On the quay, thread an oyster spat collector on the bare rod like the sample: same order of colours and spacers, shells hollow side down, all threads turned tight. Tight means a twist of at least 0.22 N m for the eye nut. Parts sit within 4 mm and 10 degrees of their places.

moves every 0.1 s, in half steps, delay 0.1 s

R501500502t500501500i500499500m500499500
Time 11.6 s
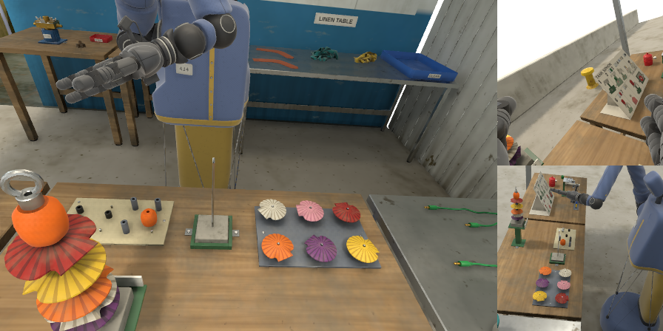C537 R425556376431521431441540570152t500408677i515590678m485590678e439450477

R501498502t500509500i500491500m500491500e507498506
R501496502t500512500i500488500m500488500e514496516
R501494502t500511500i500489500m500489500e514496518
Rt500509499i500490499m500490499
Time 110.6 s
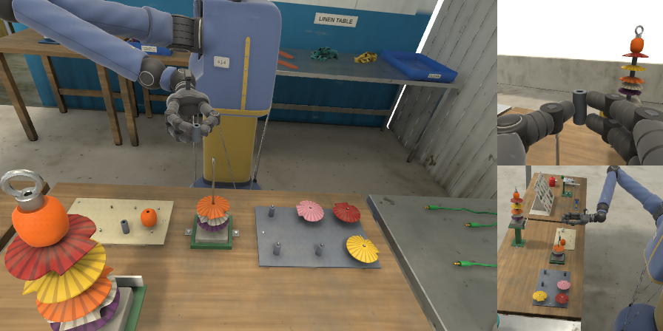C537 R478582388528505404404502473012t500482676i515516677m485517678e339536472

R526488488494500500500e585396476
R525490490494502500500e587410477
R528496489496502501500e590424478
R535512486e592446470
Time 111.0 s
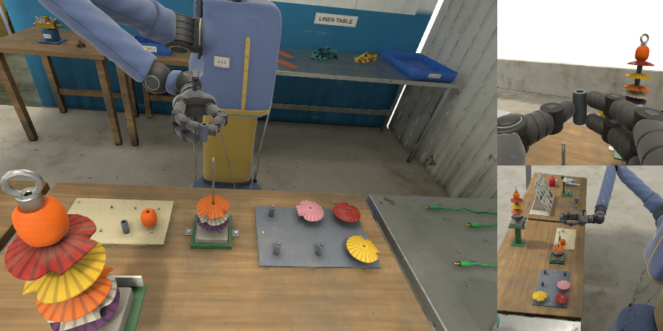C537 R483580385528500404404500472012t500482676i515516677m485517678e356514468

R535528486e588468465
R523534490e568486468
R509528498e537498478
R503516503e509506490
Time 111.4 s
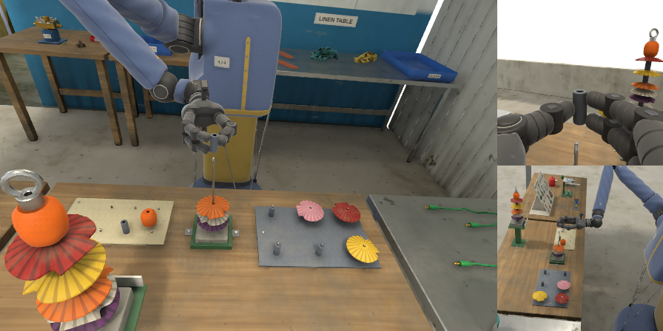C537 R488585382528500404404500472012t500482676i515516677m485517678e374505461

Re499506496
Re496502499
Re496500499
Re496500501
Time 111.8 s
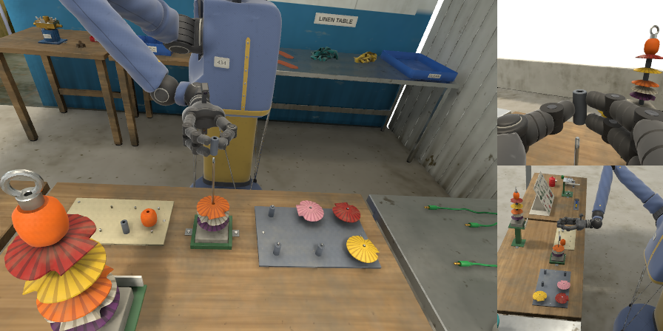C537 R488586382527500404404500473012t500482676i515516677m485517678e375506460

R501500502500500500500e494500498
Re496500499
hold
R502502507501500498500
R501502511502500494500
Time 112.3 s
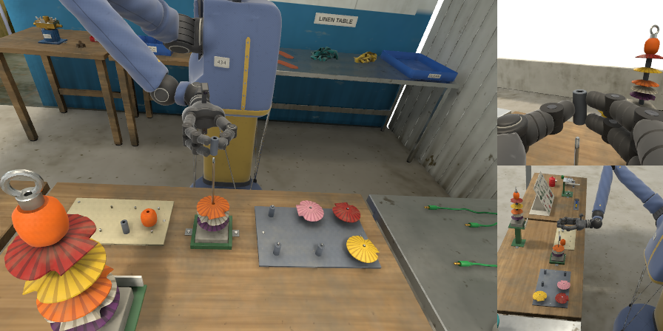C537 R488586382527501404404500473012t500482676i515516677m485517678e375505460

R501502511
R502502507501500498500
hold
hold
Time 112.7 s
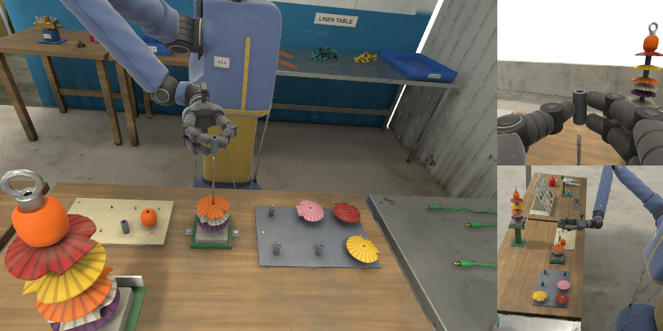C537 R488587384527501404404503473012t500482676i515516677m485517678e376505460

hold
hold
R501500502e474518506
Re465526509
Re462530511
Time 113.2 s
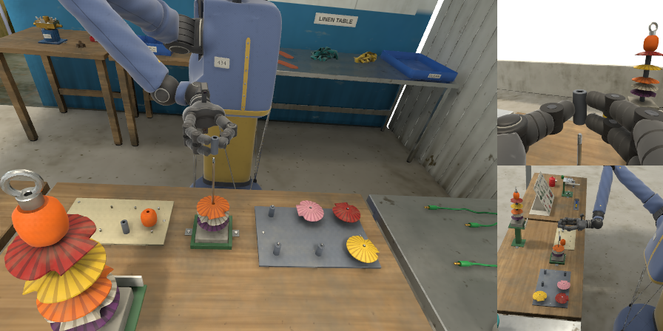C537 R488587384527501404404503473012t500482676i515516677m485517678e375506460

Re459532514
R503500503e453540513
Re450548516
Re450552516
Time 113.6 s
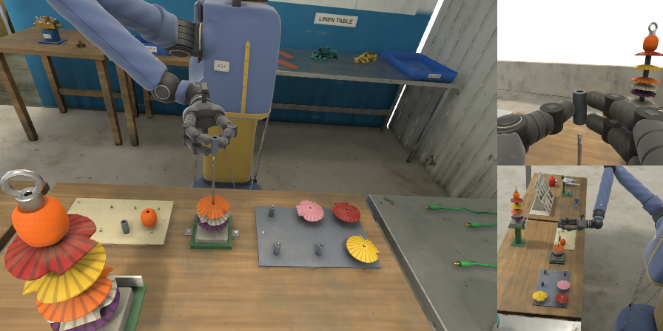C537 R488587384527501404404503473012t500482676i515516677m485517678e367513463

Re450556516
R501498502e455558515
Re462558513
Re468554512
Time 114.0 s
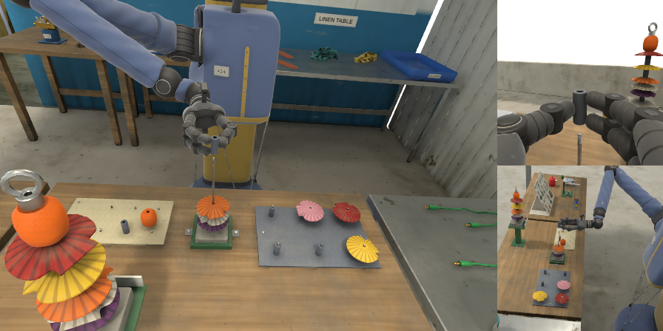C537 R488587384527501404404503473012t500482676i515516677m485517678e358525466

Re475548510
Re482544508
Re488538507
Re492532506
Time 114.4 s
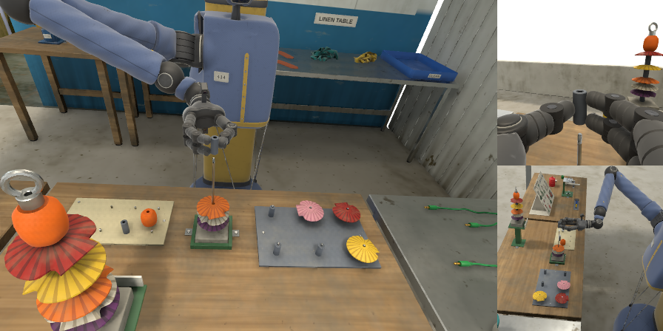C537 R488587383527501404404504473012t500482676i515516677m485517678e353535467

Re495526503
R503500503e498520501
Re499516502
Re501514502
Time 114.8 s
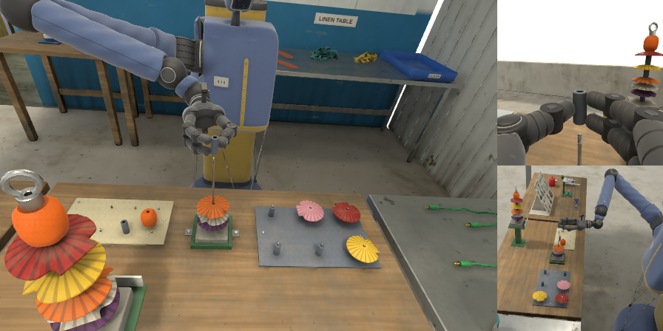C537 R488587384527501404404504473012t500482676i515516677m485517678e351541468

hold
Re501506502
R501502502
hold
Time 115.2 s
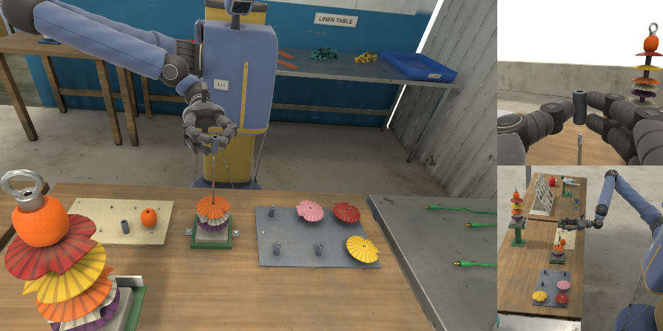C537 R488587384527501404404504473012t500482676i515516677m485517678e352543469

hold
hold
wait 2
R503502503
R503506503
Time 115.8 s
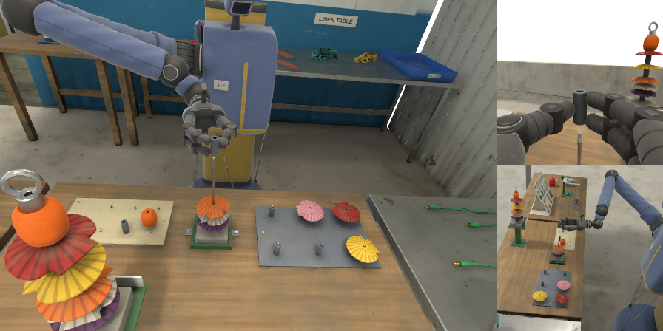C537 R488587384527501404404504473012t500482676i515516677m485517678e352543469

R501510504501500498500
R501512504501500496500
R501510504
R503508505
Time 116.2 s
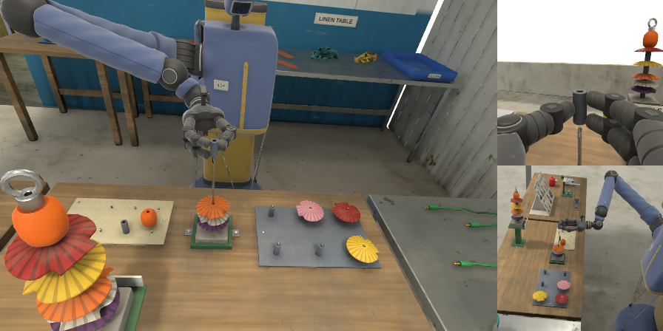C537 R488589384527501404404505473012t500482676i515516677m485517678e351545469

R503508505
R501508502
R501508502
R501508502
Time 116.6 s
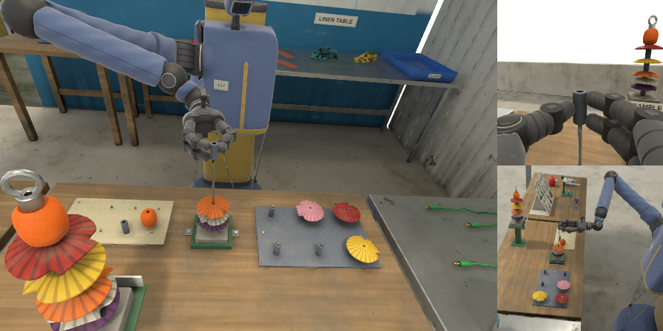C537 R488591384527501404404505473012t500482676i515516677m485517678e351546468

R503510503
R503510503
R503510503
R501512502
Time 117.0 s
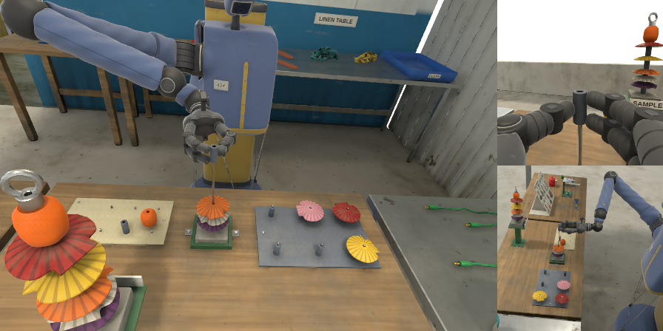C537 R488593384527501404404505473012t500482676i515516677m485517678e351546468

R501510502
R503506503
hold
hold
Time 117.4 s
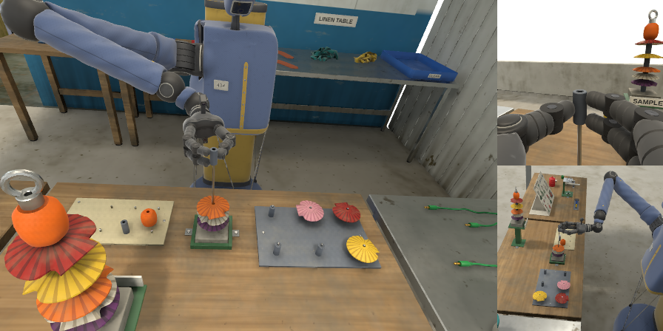C537 R488595384527501404404505473012t500482676i515516677m485517678e351546468

hold
R501502502
R501510502e502506501
R503522503e502520501
R503536503e500536500
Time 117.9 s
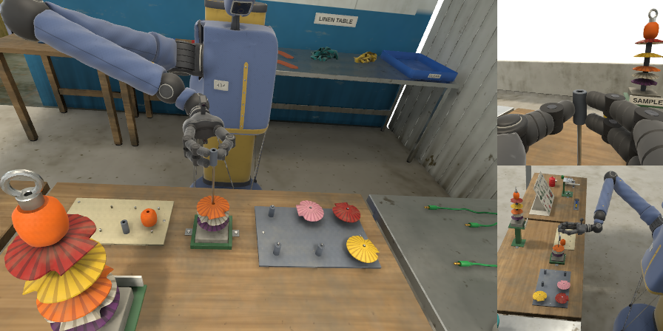C537 R488596384527501404404505473012t500482676i515516677m485517678e351547468

R502548501e502540499
R502550501e504538499
R503548503e502540499
R503540503e499542502
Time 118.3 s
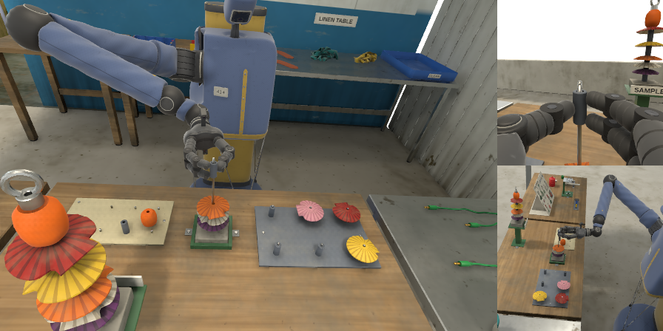C537 R488606384527501404404505473012t500482676i515516677m485517678e352555467

R501540502e498542501
R501538502e499540502
R501542502e500542500
R503542503e500542500
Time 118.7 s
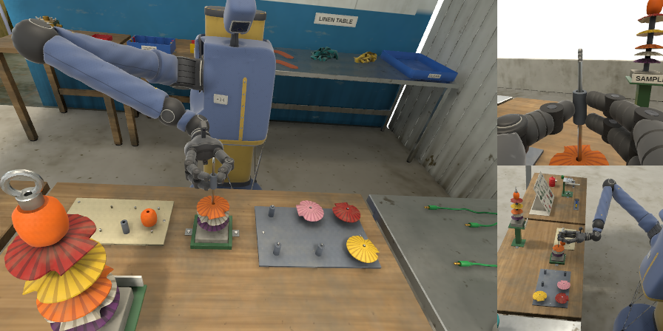C537 R488615384527501404404505473012t500482676i515516677m485517678e352563468

R501540502e500542500
R501536502e498540501
R501532502e498540501
R502524501e495540503
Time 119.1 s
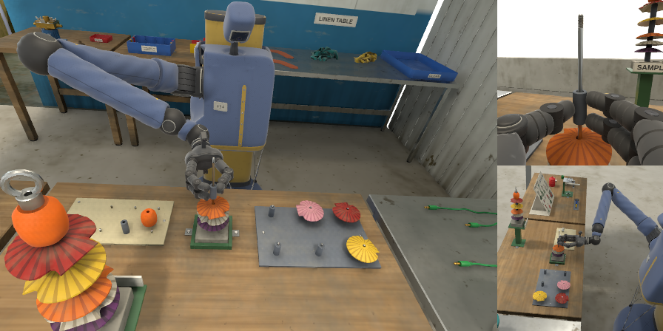C537 R488624384527501404404505473012t500482676i515516677m485517678e352572468

hold
R501502502
hold
hold
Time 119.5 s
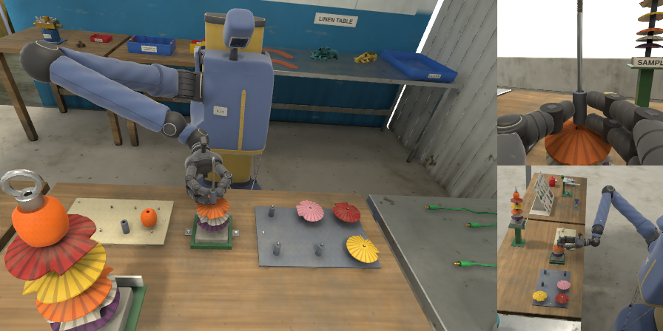C537 R488626384527501404404505473012t500482676i515516677m485517678e351577468

hold
Rt500506498i500495499m500494498
Rt500502499i500498499m500498499
Rt500499500i500501500m500501500
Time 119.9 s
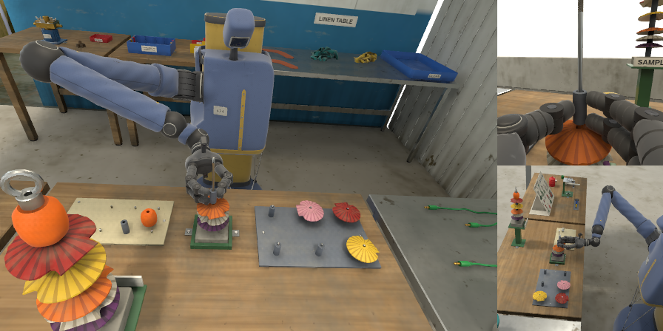C537 R488627384527501404404505473012t500482676i515516678m485518678e351577468

Rt500498500i500502500m500502500
Rt500497500i500504500m500503500
Rt500496500i500504500m500504500
Rt500491500i500510500m500509500
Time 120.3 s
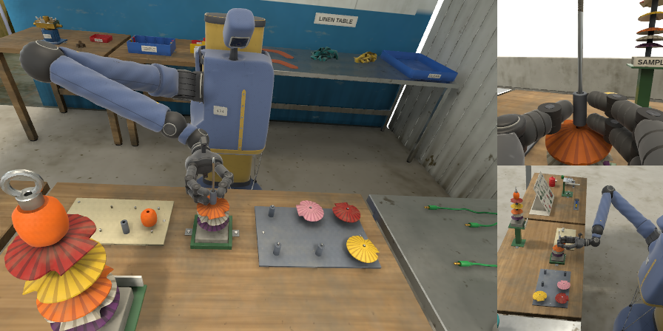C537 R488627384527501404404505473018t500479676i515519678m485520678e351577468

Rt500492500
Rt500494500i500507500
hold
hold
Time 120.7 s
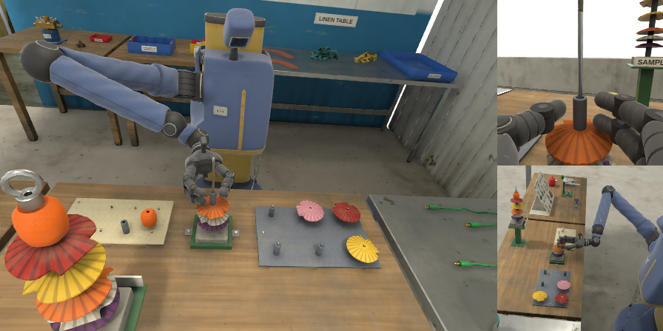C537 R488627384527501404404505473035t500471677i515528678m485528678e351577468

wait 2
R501494502
R501484502e500486500
R501472502e502470501
R504462501e500462500
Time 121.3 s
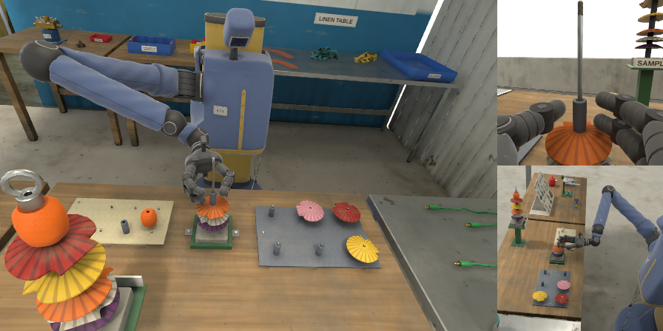C537 R488625384527501404404505473035t500470677i515528678m485528678e351576468

R504454501e498462499
R501446502e498458501
R501452502e498460501
R501458502e498462499
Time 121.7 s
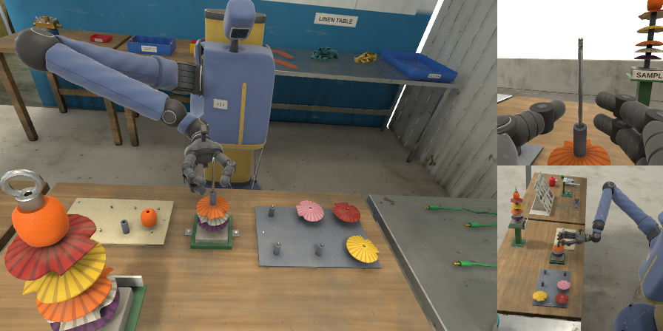C537 R488615384527501404404505473035t500470677i515528678m485528678e351568468

R501456502e498458499
R503454503e500454500
R503456503e500456500
R502458501e500458500
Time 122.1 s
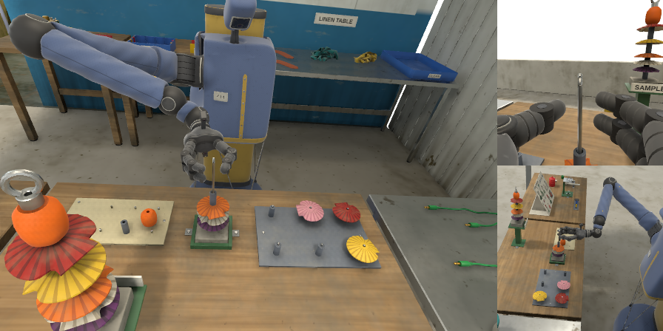C537 R488606384527501404404505473035t500470677i515528678m485528678e351558468

R501460502e500458500
R501460502e500458500
R503458503e500458500
R503456503e500458500
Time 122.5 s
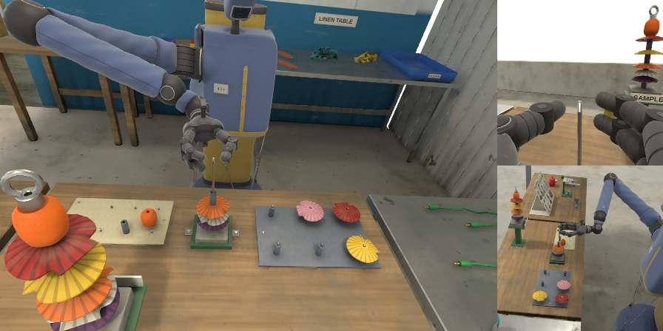C537 R488597384527501404404505473035t500470677i515528678m485528678e351549468

R503456503e498460501
R501458502e498460501
R501458502e500460500
R501460502e500460500
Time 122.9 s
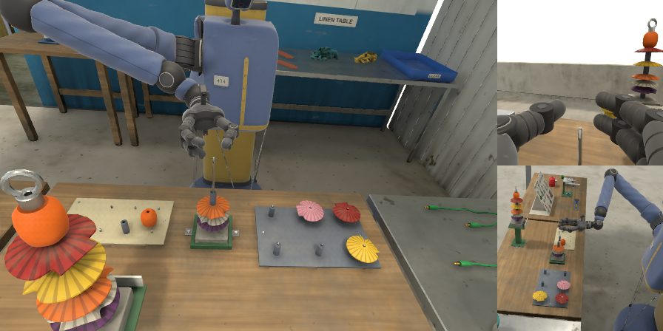C537 R488587384527501404404505473035t500470677i515528678m485528678e351540468

R503460503e500460500
R501464502e500460500
R503470503e502458499
R503482503e502468499
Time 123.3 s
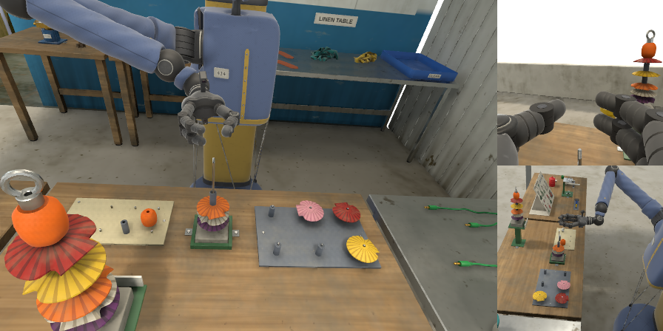C537 R488579384527501404404505473035t500470677i515528678m485528678e351531468

R503492503
hold
hold
hold
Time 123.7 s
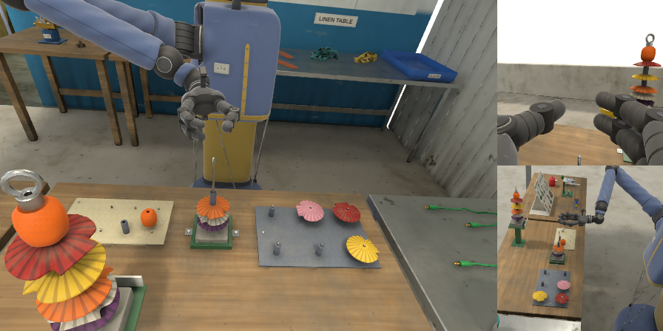C537 R488577384527501404404505473035t500470677i515528678m485528678e351527468

hold
R523504500t500495500i500505500m500505500
R544508497t500486500i500514500m500514500
R565514496503500503500t500479500i500521500m500521500
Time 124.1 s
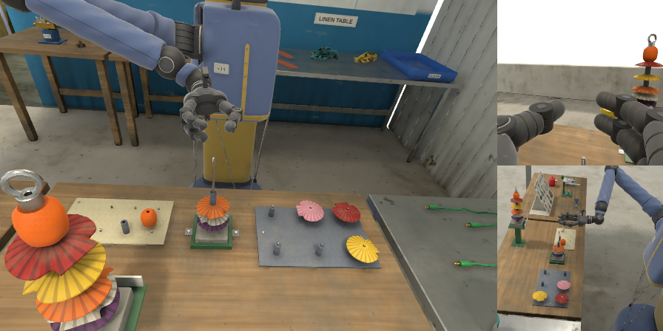C537 R491577384528501404404505472040t500468677i515530678m485530678e353528467

R573516496505498503500t500474500i500526500m500526500
R578520493507498506500t500480500i500520500m500520500
R580520494511496507500
R578522495512496509500
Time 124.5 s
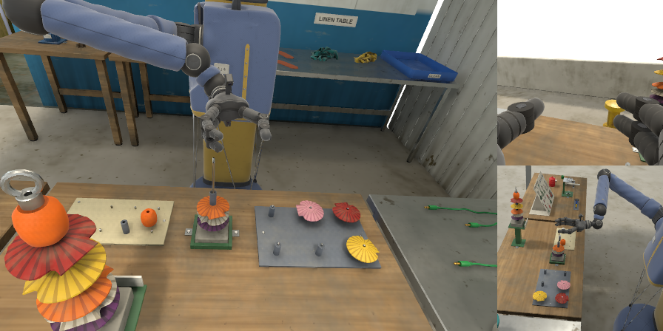C537 R506581382529506405404503471093t500441677i515556678m485557678e365538454

R582524494513496512500
R595532492517496513500
R600538491519496513500
R600542491519494515500
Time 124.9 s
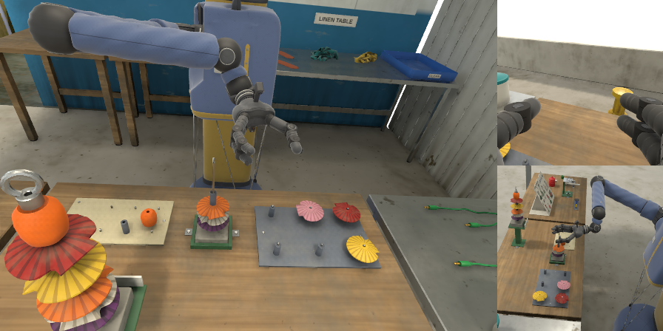C537 R525588380532520407405500468098t500439677i515559678m485559678e385546441

R598542490519494515500e598490474
R595544492521494514500
R597548494521494514500
R593554491519492515500
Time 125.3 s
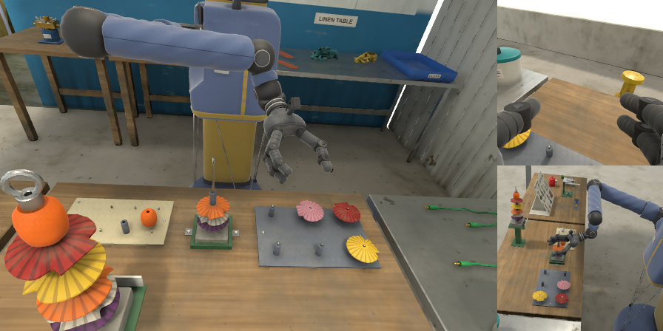C537 R546598378533536413407495463098t500439677i515559678m485559678e407545435

R593554491519492515500
R591558492519492513500
R589560492519494513500
R587562491519494513500
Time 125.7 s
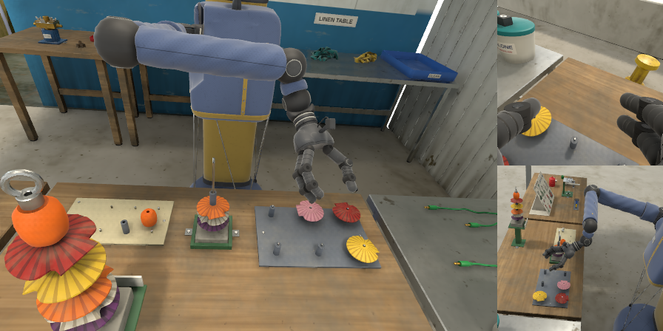C537 R565611376532552421410491457098t500439677i515559678m485559678e427548432

R587564492517494513500
R583568492516494510500
R580568494513494507500
R574566494507496506500
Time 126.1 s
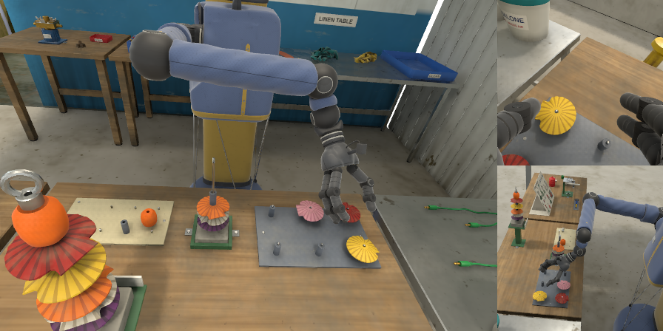C537 R583625374530564430413489452098t500439677i515559678m485559678e447554431

R559554497503498503500
R542538498
R521520499
hold
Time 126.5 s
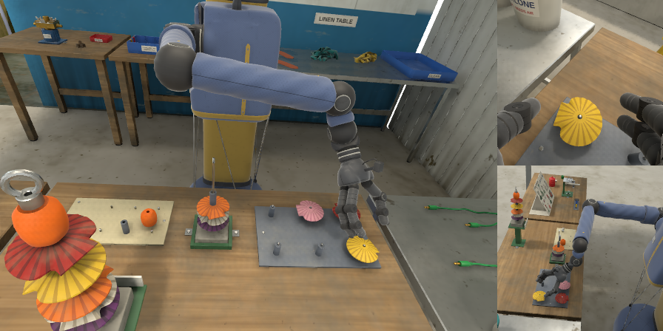C537 R595636373529567432414488451098t500439677i515559678m485559678e461560432

hold
hold
R500500500
hold
